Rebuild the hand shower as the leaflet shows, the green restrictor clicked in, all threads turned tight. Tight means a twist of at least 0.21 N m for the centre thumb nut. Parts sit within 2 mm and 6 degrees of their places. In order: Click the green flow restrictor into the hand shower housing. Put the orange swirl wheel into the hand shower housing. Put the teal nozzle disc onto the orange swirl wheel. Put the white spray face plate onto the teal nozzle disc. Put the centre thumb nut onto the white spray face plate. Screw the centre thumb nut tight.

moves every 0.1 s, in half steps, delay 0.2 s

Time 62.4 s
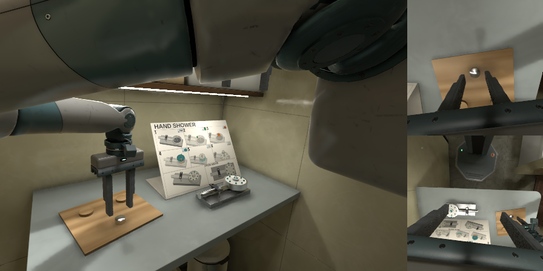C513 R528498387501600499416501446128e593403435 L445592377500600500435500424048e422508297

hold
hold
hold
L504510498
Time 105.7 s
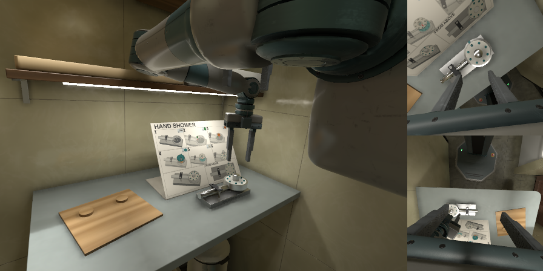C513 R529498388501600499416501446128e593403434 L537564426500600500599500514064e463480388

hold
hold
hold
hold
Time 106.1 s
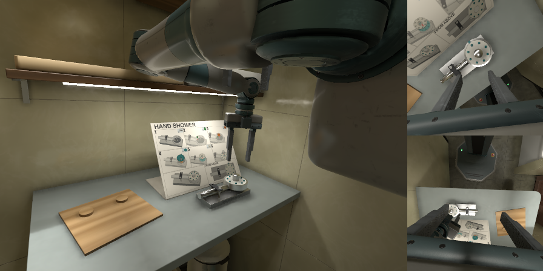C513 R529498387501600499416501446128e593403434 L537564426500600500599500514064e463480388

hold
hold
hold
hold
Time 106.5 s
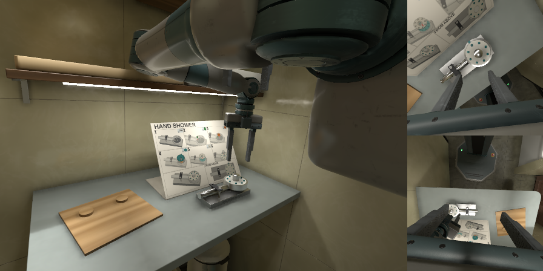C513 R529498387501600499416501446128e593403434 L537564426500600500599500514064e463480388

done
